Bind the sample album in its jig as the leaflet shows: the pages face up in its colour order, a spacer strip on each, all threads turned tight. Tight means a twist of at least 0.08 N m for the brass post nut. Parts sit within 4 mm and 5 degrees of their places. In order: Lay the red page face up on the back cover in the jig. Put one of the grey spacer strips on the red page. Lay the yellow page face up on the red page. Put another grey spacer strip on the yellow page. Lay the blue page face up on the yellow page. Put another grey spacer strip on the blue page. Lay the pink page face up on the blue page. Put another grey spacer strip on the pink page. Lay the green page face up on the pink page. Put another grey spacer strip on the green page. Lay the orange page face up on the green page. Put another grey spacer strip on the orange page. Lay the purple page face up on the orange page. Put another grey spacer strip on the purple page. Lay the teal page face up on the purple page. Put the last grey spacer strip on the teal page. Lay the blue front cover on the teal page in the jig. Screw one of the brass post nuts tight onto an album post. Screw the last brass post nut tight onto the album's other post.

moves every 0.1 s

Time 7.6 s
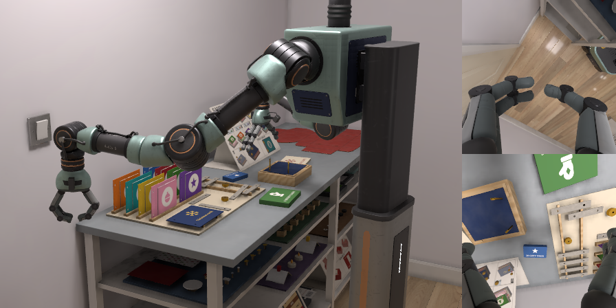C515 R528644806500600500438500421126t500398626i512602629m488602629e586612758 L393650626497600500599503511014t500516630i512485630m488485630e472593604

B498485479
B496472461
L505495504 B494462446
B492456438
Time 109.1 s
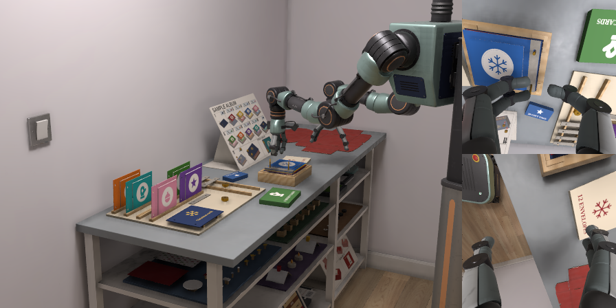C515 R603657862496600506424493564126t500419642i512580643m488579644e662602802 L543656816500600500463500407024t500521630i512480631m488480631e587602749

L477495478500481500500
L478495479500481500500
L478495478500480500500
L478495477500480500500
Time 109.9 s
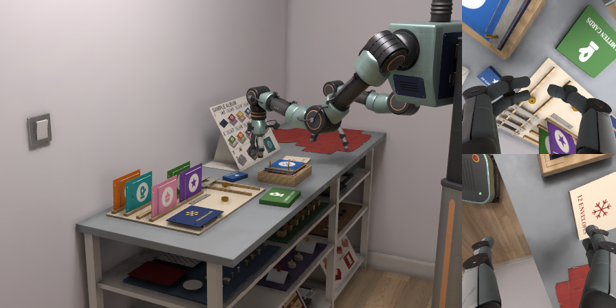C515 R603657862496600506424493564126t500419642i512580643m488579644e662602802 L523653798500600501519501402024t500521630i512480631m488480631e575604737

L478495478500481501500
L478495478501481500500
L478495478501480500500
L479496479500481500500
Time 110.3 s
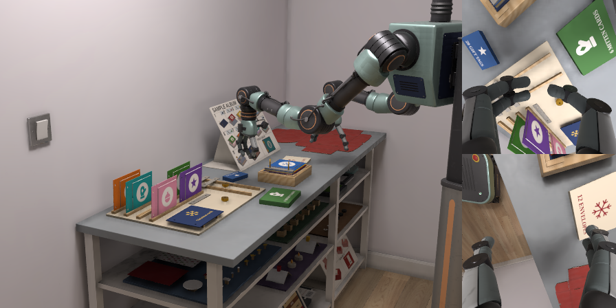C515 R603657862496600506424494564126t500419642i512580643m488579644e662602802 L515651791499600502542502409024t500521630i512480631m488480631e569603731

L479496478500481500500
L478494478500481501500
L478494478501481501500
L479495480501482500500
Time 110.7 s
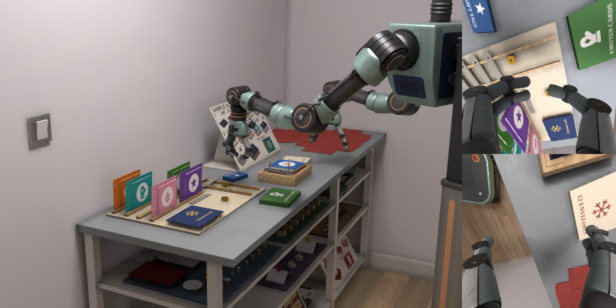C515 R603657862496600506424494564126t500419642i512580643m488579644e662602802 L504650781498600502568503427024t500521630i512480631m488480631e563601725

L482496481500483500500
L485496485500486500500
L490496489500491501500
L496497495500496501500
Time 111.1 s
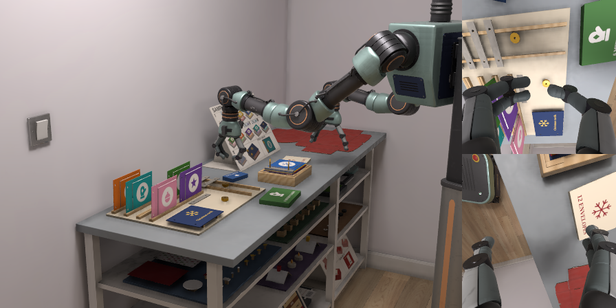C515 R603657862496600506424494564126t500419642i512580643m488579644e662602802 L497649774498600502581503442024t500521630i512480631m488480631e559598722

hold
hold
L502498500500500500500
hold
B500503501
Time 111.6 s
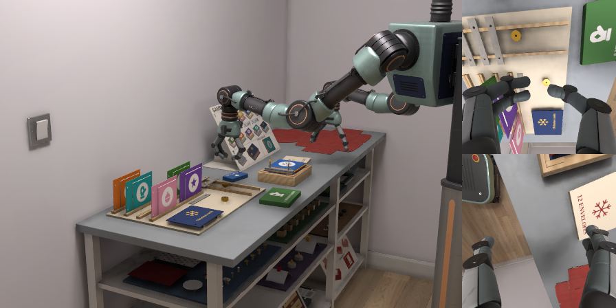C515 R603657862496600506423494564126t500419642i512580643m488579644e662602802 L496649774498600502582503443024t500521630i512480631m488480631e559598722

B502513505
B504528510
L498501497 B506543515
B507554520
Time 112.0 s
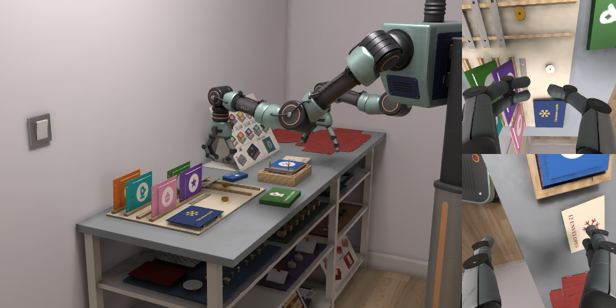C515 R592657856495600505422493562126t500419642i512580643m488579644e651602797 L488648766497600501583503445024t500521630i512480631m488480631e550598714

B508560523
B508561523
B508559521
B507551519
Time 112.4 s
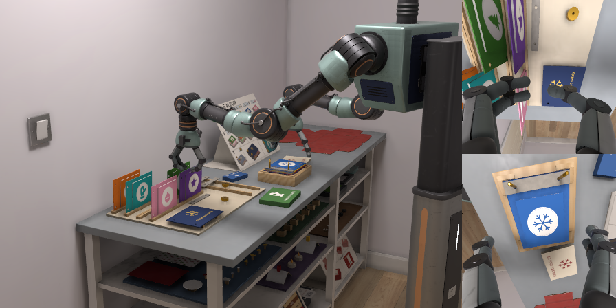C515 R557657834496600505418494556126t500419642i512580643m488579644e625602783 L459649737498600501587503451024t500521630i512480631m488480631e529598693

B506541516
B504527511
B501513505
hold
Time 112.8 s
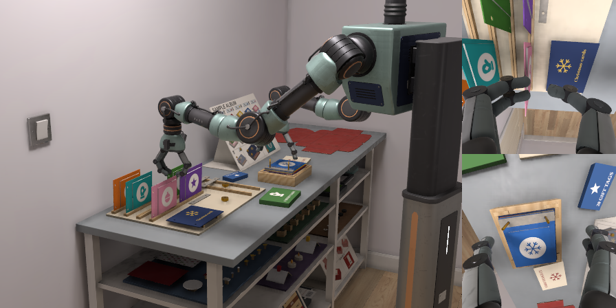C515 R545657826496600505416494554126t500419642i512580643m488579644e612602775 L450649726498600502588503453024t500521630i512480631m488480631e519598682

hold
hold
hold
hold
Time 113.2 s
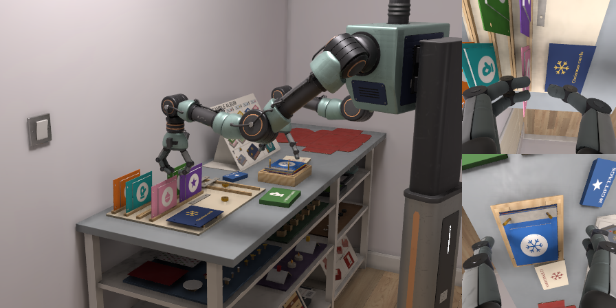C515 R546657827496600505416494554126t500419642i512580643m488579644e612602775 L452649727497600501588503453024t500521630i512480631m488480631e519598683

hold
hold
hold
hold
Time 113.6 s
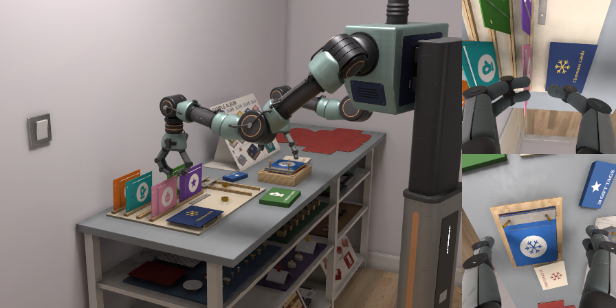C515 R546657827496600505416493554126t500419642i512580643m488579644e612602775 L451649727497600501588503453024t500521630i512480631m488480631e519598682

hold
hold
hold
hold
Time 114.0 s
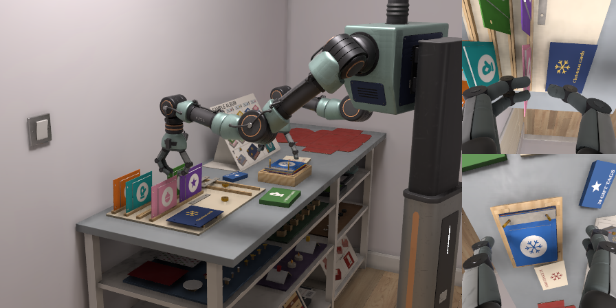C515 R546657827496600505416494554126t500419642i512580643m488579644e612602775 L451649727498600501588503453024t500521630i512480631m488480631e519598682

hold
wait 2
L495503507t500498500i500501500m500501500
L489507514t500496498i500502499m500502499
L489512517t500496500i500504500m500504500
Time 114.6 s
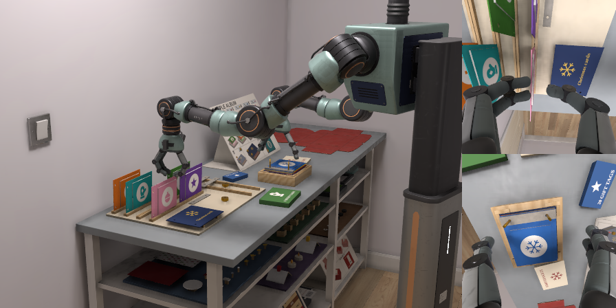C515 R546657827496600505416493554126t500419642i512580643m488579644e612602775 L448651730498600501588502453020t500518629i512481630m488481630e518595687

L493515513t500499500i500501500m500501500
L496517507t500498499i500502499m500502499
L499515502501501501500t500501500i500501500m500501500
L502509499t500499499i500502499m500502499
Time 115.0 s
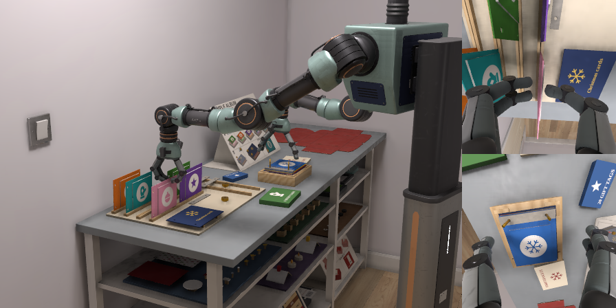C515 R546657827496600505416493554126t500419642i512580643m488579644e612602775 L446658733498600502588503452017t500517629i512483630m488483630e516590692

Lt500501500i500500501m500500501
Lt500498499i500502499m500502499
Lt500500501i500500501m500500501
Lt500498501i500503500m500503500
Lt500496501i500504501m500504501
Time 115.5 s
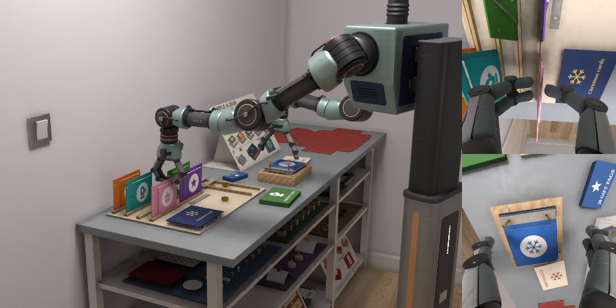C515 R546657827496600505416494554126t500419642i512580643m488579644e612602775 L446659733497600502588503452014t500516629i512485631m488485630e517591692

Li500505500m500505500
Lt500496500i500505500m500505500
Lt500496500i500505500m500505500
Li500505500m500505500
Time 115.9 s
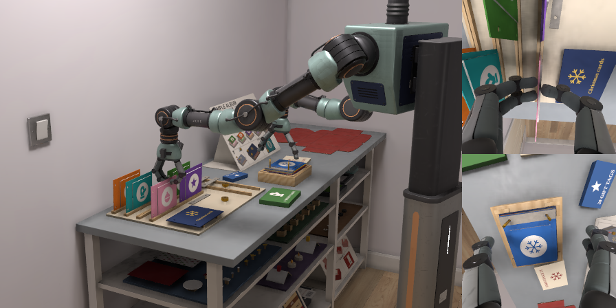C515 R546657827496600505416493554126t500419642i512580643m488579644e612602775 L446659733497600502588503452004t500511630i512490631m488490631e517591692

Lt500496500i500505500m500505500
Lt500500499i500501499m500501499
Lt500498497i500502498m500502498
Lt500495496i500503497m500504497
Li500504497
Lt500494497i500504498m500505498
hold
Li500505498
hold
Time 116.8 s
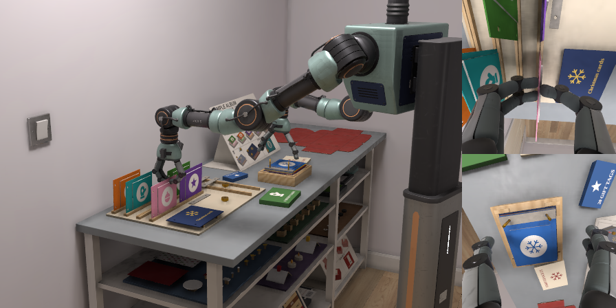C515 R546657827496600505416494554126t500419642i512580643m488579644e612602775 L446659733497600502588503452000t500510629i512493630m488493630e517591692

R501499499t500497498i500503498m500504498 L502497500m500505497
R500497498498496502500t500496497i500504497m500505497 L502487500
R499495495496491503500t500497498i500503498 L502473499500500501500
R499493494495487505500i500502499 L503458498501500503500
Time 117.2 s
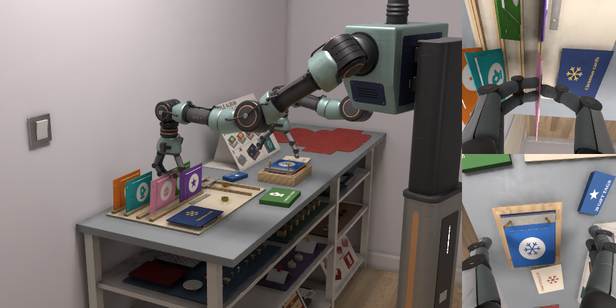C515 R545656826493600502413493549126t500416640i512583641m488583641e612602775 L446654733497600502588504452000t500510629i512493630m488493630e517592691

R498492492495485507500 L505450498502499504500
R498492492495484508500 L505445498503499505500
R498493491495484508500 L506445500503499505500
R497494492495484508500 L514458510503495500500
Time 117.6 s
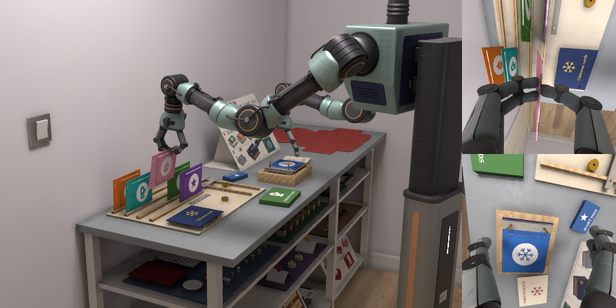C515 R543653822483598491405485527126t500415640i512584641m488584641e614604776 L448630733489599506588512454000t500510629i512493630m488493630e517594685

R497495493495484508500 L522473521504490494500
R497495493495483509500 L528486529504487490500
R497496493495484509500 L529495531504486488500
R497495492496484510500 L530499532505486487500
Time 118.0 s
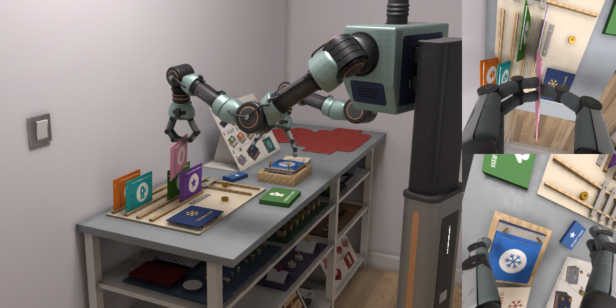C515 R541651819474594480403475505126t500415640i512584641m488584641e616604778 L459625745502599511596501472000t500510629i512493630m488493630e518593692

R497494493497485511500 L529498530505486488500
R498494492498485511500 L530499530505485488500
R498493493498485511500 L531498531505485487500
R498492493498485512500 L530499531505486487500
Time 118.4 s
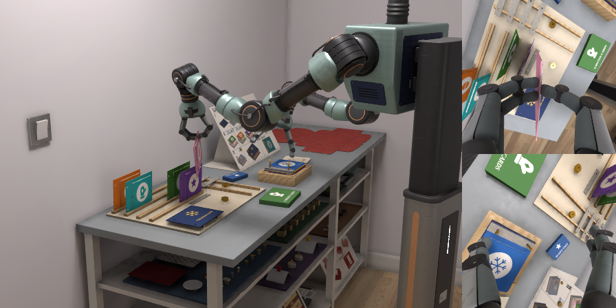C515 R539649815465589470410460486126t500415640i512584641m488584641e619605779 L471625758516597520599485492000t500510629i512493630m488493630e521593698

R498492494498485513500 L530500532506486488500
R499491493499485513500 L530502531506485488500
R499490494500486513500 L530502530505485488500
R499490494500487513500 L530503530505486488500
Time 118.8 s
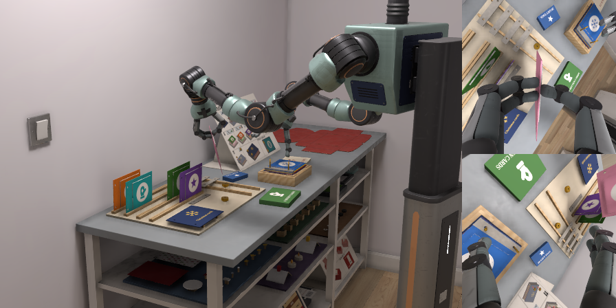C515 R538646813457582462421446470126t500415640i512584641m488584641e621606781 L482626770526592530595470509000t500510629i512493630m488493630e525595702

R500490494500487514500 L530505530505486488500
R500491494500487514500 L530506530505486487500
R500491495501488514500 L530506530505486488500
R500492495501488515500 L531508530505485488500
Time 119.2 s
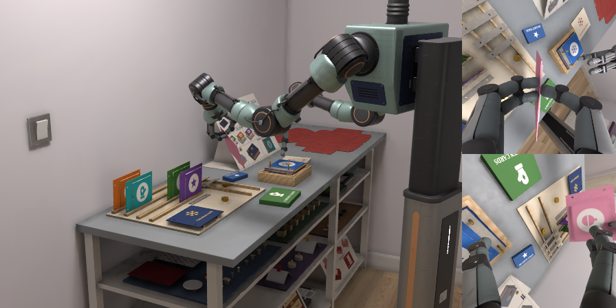C515 R537641811449572454443431456126t500415640i512584641m488584641e624607782 L496629785535583543583451526000t500510629i512493630m488493630e531598705

R500493495501488515500 L530508530506485488500
R501494495501488515500 L530508530506485488500
R501495496502489514500 L530507530505486488500
R501496496502492512500 L529507529505486488500
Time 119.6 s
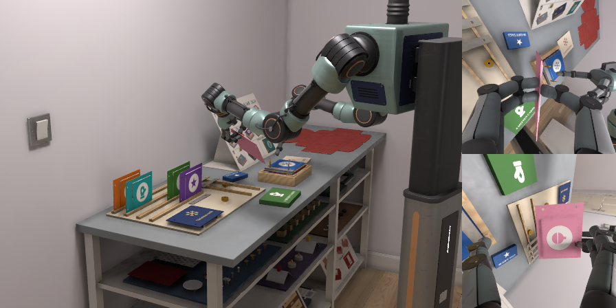C515 R537639809443562446467423446126t500415640i512584641m488584641e626608784 L508632798538573557566436538000t500510629i512493630m488493630e539603707

R501497497501495509500 L527507527505487489500
R501497498501497505500 L522506521504490491500
L516503514503493494500
L509501507502496497500
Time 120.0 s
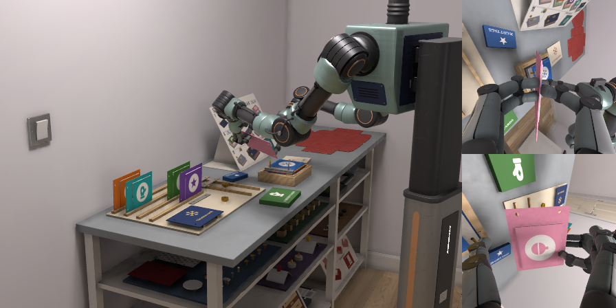C515 R537639809441559445474421444126t500415640i512584641m488584641e627609784 L516635807538565565553427543000t500510629i512493630m488493630e546606709

L503500502501498499500
hold
L501499499
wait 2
R495505494503500498500t500506504i500495504m500494504
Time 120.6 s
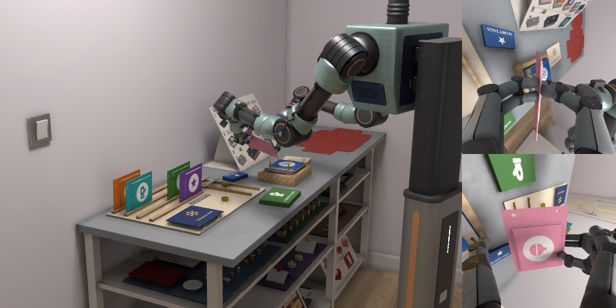C515 R537639809441559445474421444126t500415640i512584641m488584641e627608784 L516635807538565566552426543000t500510629i512493630m488493630e547606709

R490510489506501495500
R487512486507501494500t500506504i500493504m500494504
R490510488506501495500t500505502i500491503m500493503
R494506493t500504502i500491503m500492503
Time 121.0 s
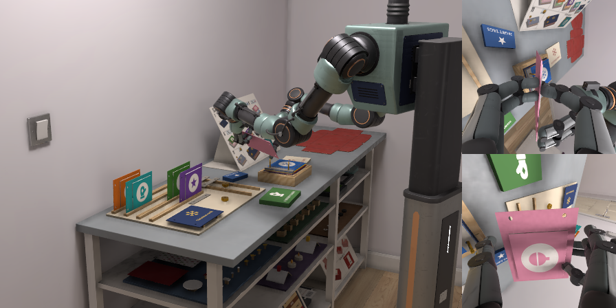C515 R532644804445567450468428438126t500422644i512577645m488577645e623608779 L516635807538565566552426543000t500510629i512493630m488493630e547606709

Ri500495501
Rt500502501i500494501m500495501
R502498499500500499500t500503500i500495500m500495500
Rt500504500i500495500
